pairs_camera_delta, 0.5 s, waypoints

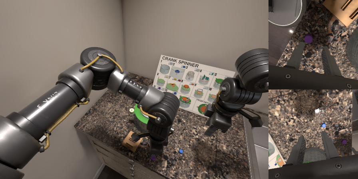R 297 154 508, 0 72 69, -45 62 -64, 35. L 88 268 577, 0 72 69, 12 -69 72, 38. Base. Camera 676, 0 -72 -69

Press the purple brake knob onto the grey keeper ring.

R: position x=+0 y=+1 z=+0 rotation rx=-0.2 ry=+0.1 rz=-0.1 grip=+1 | L: position x=+5 y=+17 z=-2 rotation rx=-0.1 ry=-0.3 rz=-0.1 | base forward=+0 left=+0 turn_left=+0.0
